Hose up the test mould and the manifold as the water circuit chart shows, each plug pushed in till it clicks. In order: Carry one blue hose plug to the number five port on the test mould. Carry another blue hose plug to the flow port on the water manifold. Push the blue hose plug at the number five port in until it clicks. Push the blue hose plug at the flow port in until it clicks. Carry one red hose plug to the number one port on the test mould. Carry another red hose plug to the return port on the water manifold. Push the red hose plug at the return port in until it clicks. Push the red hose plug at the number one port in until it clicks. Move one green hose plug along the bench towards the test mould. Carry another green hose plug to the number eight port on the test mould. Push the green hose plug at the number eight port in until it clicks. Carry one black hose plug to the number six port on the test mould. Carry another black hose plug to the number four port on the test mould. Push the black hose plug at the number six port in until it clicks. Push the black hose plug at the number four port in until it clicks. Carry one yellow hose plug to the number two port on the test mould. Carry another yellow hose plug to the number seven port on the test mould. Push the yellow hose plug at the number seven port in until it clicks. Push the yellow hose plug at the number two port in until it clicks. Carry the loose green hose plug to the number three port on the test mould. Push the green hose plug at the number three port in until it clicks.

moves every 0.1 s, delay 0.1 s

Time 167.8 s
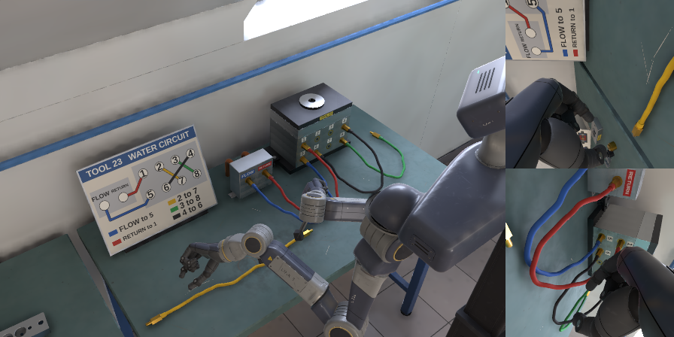C542 R559774518571557541443512581019t515523624i515571625m506543574r490540566l478539559e612758485 L457774445438558448557488419019t515477624i515429625m506457574r490459566l479461560e558772409

B502541500
B501532500
B501521499
B500510499
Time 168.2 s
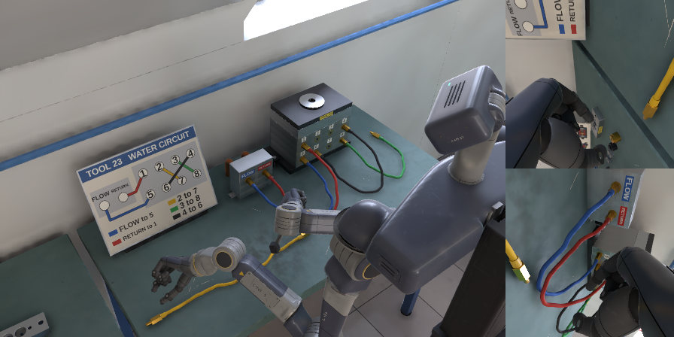C542 R544774509571557541443512581019t515523624i515571625m506543574r490540566l478539559e597758476 L442774436438558448557488419019t515477624i515429625m506457574r490459566l479461560e543772399

hold
hold
hold
hold
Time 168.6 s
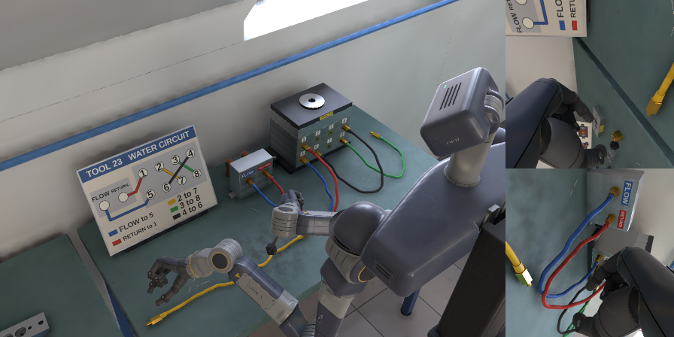C542 R542774507571558541443512581019t515523624i515571625m506543574r490540566l478539559e595758474 L440774435437558448557488418019t515477624i515429625m506457574r490459566l479461560e541773398

hold
hold
hold
R503499500
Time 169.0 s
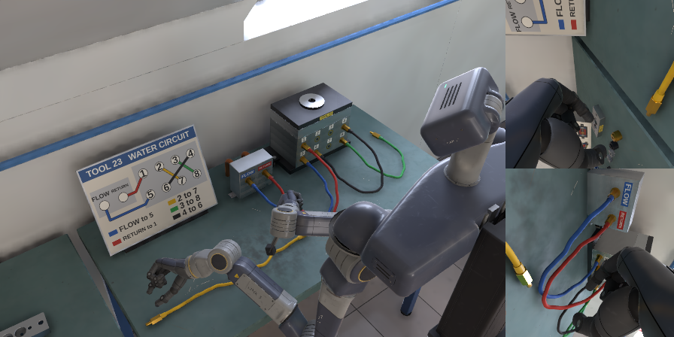C542 R541774507571557541443512581019t515523624i515571625m506543574r490540566l478539559e595758474 L439774434437558448557488419019t515477624i515429625m506457574r490459566l479461560e541772398

hold
R501500500
R501507500 L501507500
R501516500 L500516501
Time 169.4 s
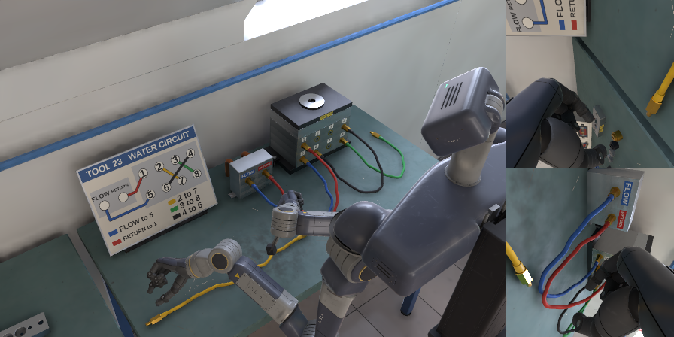C542 R542774507571557541443512581019t515523624i515571625m506543574r490540566l478539559e595758474 L440774434437558448557488419019t515477624i515429625m506457574r490459566l479461560e541772398

R502526500 L501526502
R503534501 L501533502
R503535501 L501534502
R502532501500500501500 L500530502
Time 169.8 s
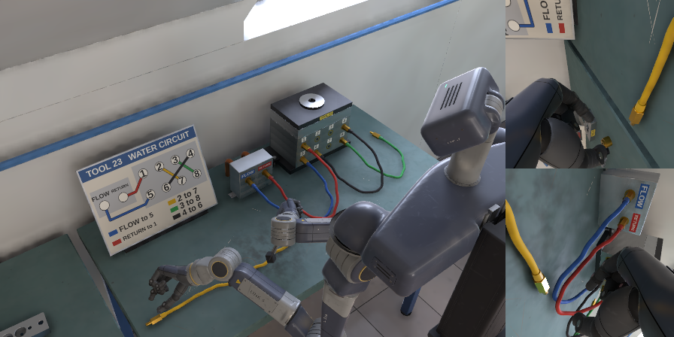C542 R542783507571557541443512581019t515523624i515571625m506543574r490540566l478539559e597759473 L439783435437558448557488419019t515477624i515429625m506457574r490459566l479461560e546774400

R502526500 L501525501
R502521500 L502521501
R501518500 L501518500
R501516500 L501515500
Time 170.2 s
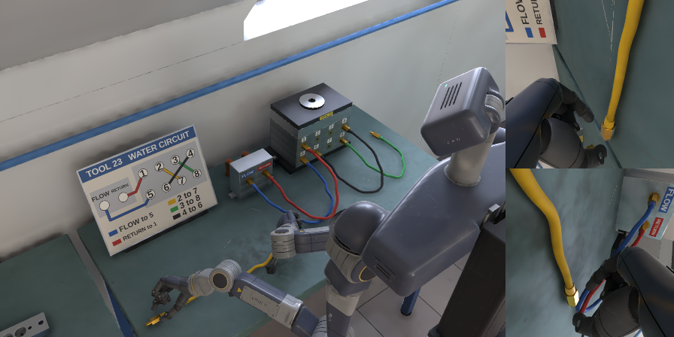C542 R542797507571557541443512581019t515523624i515571625m506543574r490540566l478539559e599760473 L439797436437558448557488419019t515477624i515429625m506457574r490459566l479461560e551775402

R501509500 L502509500
hold
hold
hold
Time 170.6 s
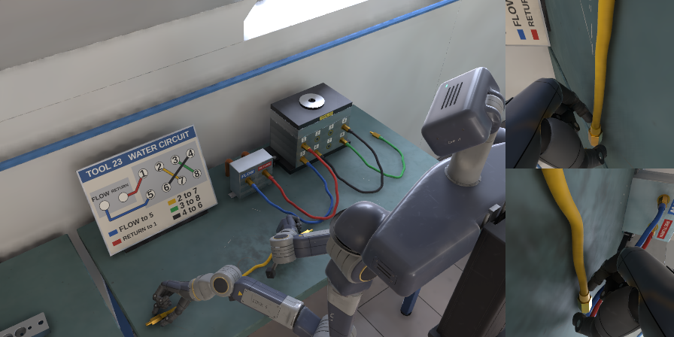C542 R542801507571558541443511581018t515523624i514571625m506543574r490540566l478539559e598760472 L439801436437558448557488418019t515477624i514430625m506457574r490459566l479461560e552775403

Rt500501500i501498500 Lt500498500i501503500
Rt500504500i501496500 Lt500496500i501505500
L501501499i501505500
R502501499t500504500i501495500 Lt500496500i501506500
Rt500503500i501495500 Lt500497501i501507500
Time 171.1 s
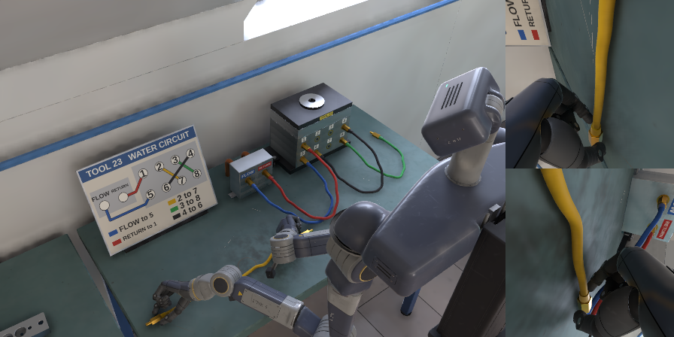C542 R542801508570558541443511581015t515527624i514570625m506543574r490540566l478539559e598760472 L439801436437558448557489418015t515474624i514431626m506457574r490459566l479461560e552775403

Rt500503500i501494500 Lt500497500
Rt500503500i501494500 Lt500496500i501508499
Rt500503500i501493499 Lt500495500i501508500
Rt499503500i501492499 Li501508499
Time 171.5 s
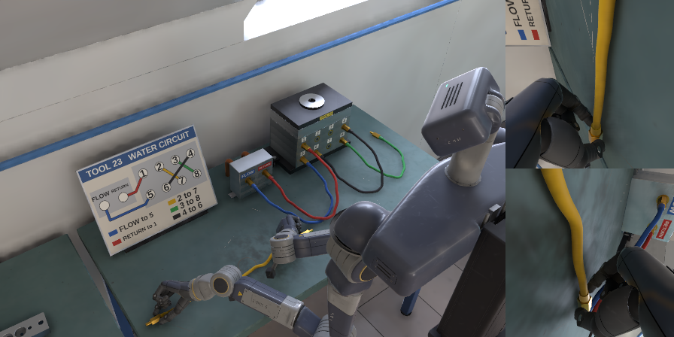C542 R542801507570558541443511581010t516530624i515567626m506543574r490540566l478539559e598760472 L439801436437558448557489418009t515470624i515436626m506457574r490459566l479461560e552775403

Rt499503500 Lt500500499i501504499
Rt500503500i501494500 Lt501489496i502513495m500500499r500500499l500500499
Ri501495498 Lt503476491i505525490m500500497r500500497l500500498
Rt502516495i503482494m500500498r500500498l501501498 Lt504466484i507534482l501500497
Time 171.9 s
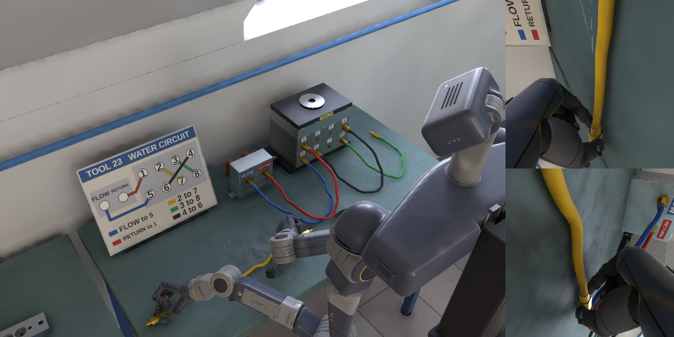C542 R542801507570558541443511581006t515532624i515563626m506544574r490540566l478539559e598760472 L439801436437558448557489418005t515468624i516440625m506456574r490459565l479461559e552775403

Rt503528488i505471487m500500497r500500497 Lm500500497r500500497
R502501500t504533484i506468484m500500497l501500497 Li507532483m500500497r500500497l501499497
Rm500500497r500500497l501500497 Lm500500497
Ri506468484m500500497r500500497 Lm500500497r500500497l500500498
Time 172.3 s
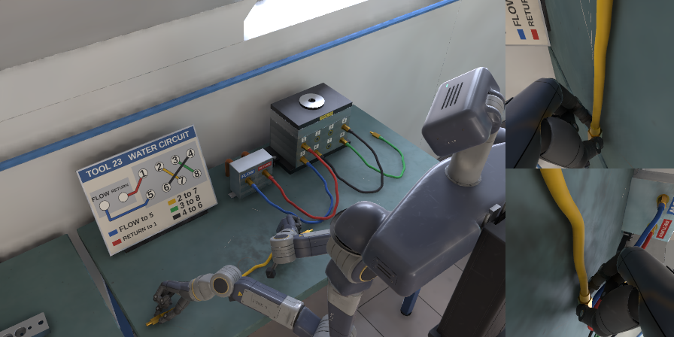C542 R542801508570558541443511581002t515535624i516560625m506544571r490540563l479539557e598760472 L439801436437558448557489418003t515466623i516441625m506456570r490459561l479461556e552775403

R502493499i506468484m500500497r500500497l500500498 L502492500m500500497l500500498
R502481500m500500497r500500497l500500498 L502481500m500500497r500499497l500500498
R502471502500499500500t503526489i505473488m500500497l500500498 L503470501500501500500t503473489i505527487m500500497l500499498
R504467503500498500500t502518493i504480492m500500497r500501497l500501498 L507467505500502500500t503481493i504520492m500500497r500499497l500499498
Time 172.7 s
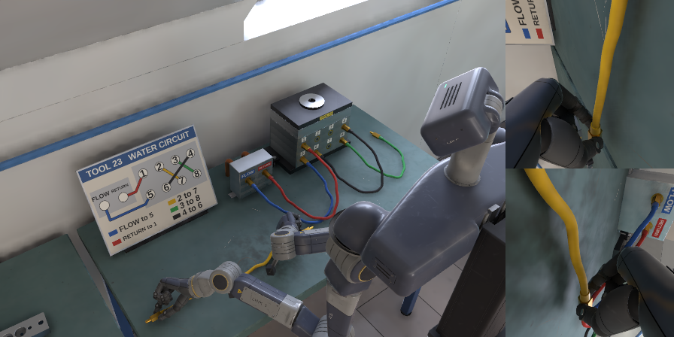C542 R542796508570558541443512581002t516535624i516561625m507544568r490540560l479539554e599761473 L439796436437558448557488418003t515466623i516441625m507456567r490459558l479460553e551775403

R509466507500495500500t501513496i502485495m500500497l500501498 L515465512500505500500t502486496i503515495m500500497e497499496
R513466512500492500500m500500497r500501498 L524465520500508500500r499499498l500499499e502500499
R515466515500490500500t501514495l500501499 L529465524500510500500t501484495i500517494m500499498e504501501
R516465516500488500500t501516494i503484494m500501498r499501499 L532465528500512500500t502479493i502520492r499498500e501500500
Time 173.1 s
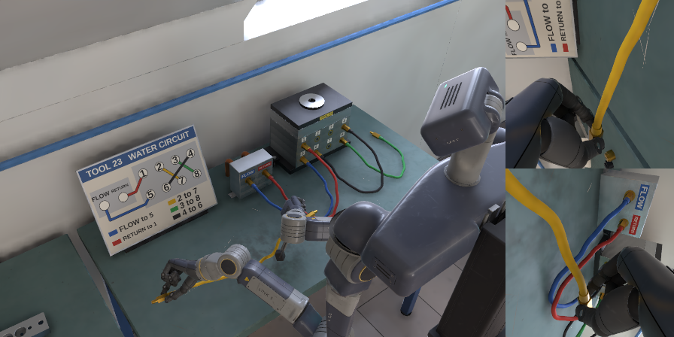C542 R545783511567558546437512577003t516534624i515560625m507544564r490541557l479540552e603763476 L445783441434558453550488414004t516468624i518441626m507456563r490458556l479459551e550775402

R516466517501488500500t501515495i502485495l500501499 L533467528500512500500t503475490i503523489l500499500e496500499
R517469517501488499500t501516494i503484494r499501499 L533469529500512500500t503472488i503526487e492499498
R518474518500488499500t501515495i503485495r500501499 L535473531500512500500t504470487i503529485e490499498
R518478519500487500500 L537477532500513500500t504467484i506532483
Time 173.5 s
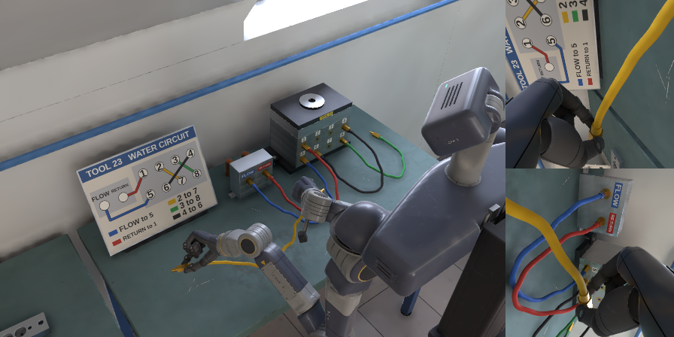C542 R552767520556558559423512562003t516534624i516560625m507545562r490542556l478541551e611767479 L460767456425558468532488406004t516467624i517442625m507455562r490457556l478458551e550775402

R520483521500486500500i502485495 L538483534500514500500t504468485i505530484
R521487521501485500500 L539487535500515500500t503471488i505527487r500500499
R520491522500485500500r500501500 L540491535500515500500t502480493i504520492l500500499
R520493522500485500500 L540493535500515500500t501485495i502514495
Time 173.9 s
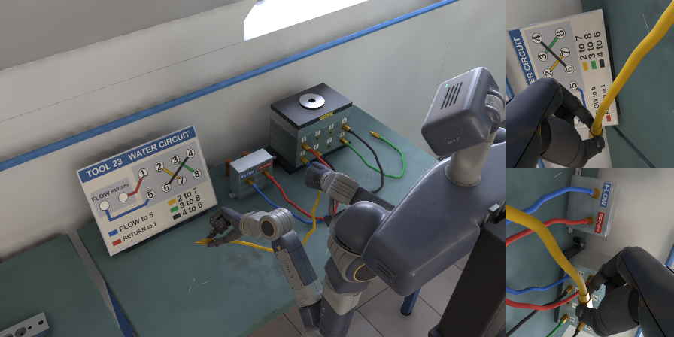C542 R559761528544558569412512546003t516534624i516561625m507545562r490542556l478541551e621771480 L474761470420558482514488402003t516467624i516442625m507455562r490457556l478458551e547774403

R521494522500485500500t501516494i503484494 L540493535500515500500e480496502
R521494522500485500500t501520492i503480492 L539493535500515500500i499515494e473495503
R521493522501485500500t502523490i504477490 L539494535500515500500e470493508
R520493522501485500500t503527489i505474489 L539494535500515499500
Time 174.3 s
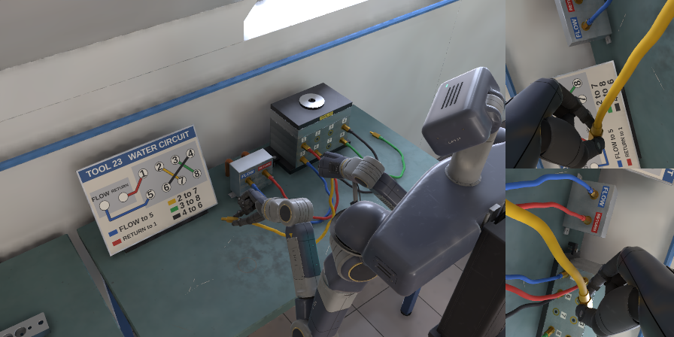C542 R567758540525558577403512522003t516534624i515560625m507545562r490543556l478541551e632774478 L494758488418557503488488401004t516468624i516441625m507455562r490457555l478458550e540773404

R520494522500485500500t503529486i506471486 L539493535500515499500
R521494522500485500500t503532485i504468484 L539493535501515500500t502481493i503518493l501500501
R521493522500485500500 L539493535501515500500t501484495i502515495
R521493522500485500500 L538493535500515500500t502481493i503518493
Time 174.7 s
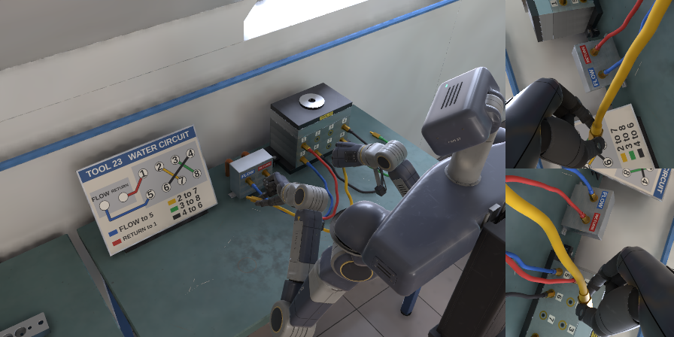C542 R575755550507558581401512500002t516535624i516560625m507545562r490543556l478541551e637775476 L511755505421557521466488407004t517467624i516441625m507455562r490457555l478458551e527769412

R520493522500485500500 L538493535500515500500t502478491i504521491
R519494522500485500500 L538493535500515499500t501481493i503518493
R520494522500485500500 L538493535501515499500t501478492i501522491
R520493523500485500500 L538493534501516500500t503475490i499526488e489483531
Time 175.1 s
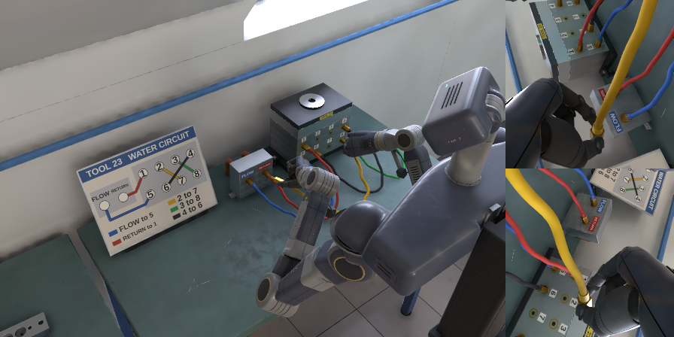C542 R582753559491558581403512480002t516535624i516560625m507545562r490543556l478541551e636774481 L526753519427558536449488415003t516467624i521441626m507455562r490457555l478458551e519763426

R520493523500485500500t503531485i505470485 L539493534501516500500t504472488i504528486
R520493523500485500500t503524490i504476490r500500499 L538493535500515500500t504469486i506531484
R518499524500484500500t502519493i503482493l500501500 L534496535500516500500t504467485i506532483
R515506525500483500500t501514495i502486495 L529499535501517500500
